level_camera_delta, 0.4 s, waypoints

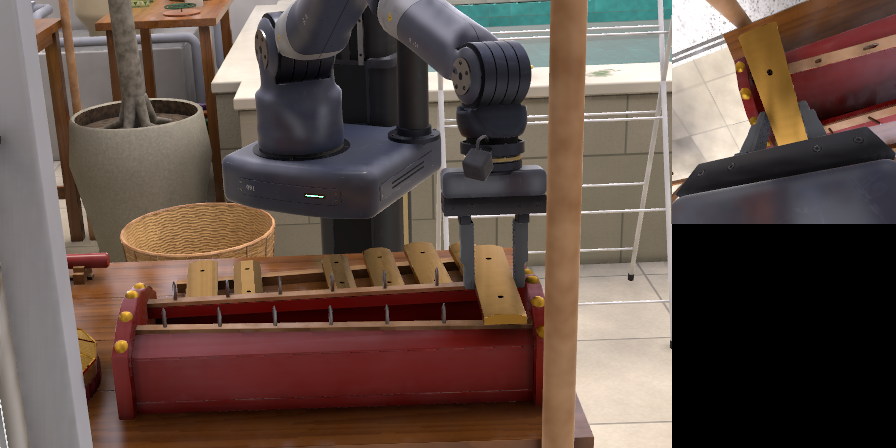R 154 469 1121, -1 99 -16, -100 0 2, 44. Base. Camera 585, -2 34 94, 100 5 0

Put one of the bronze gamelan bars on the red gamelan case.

R499508501500500500480
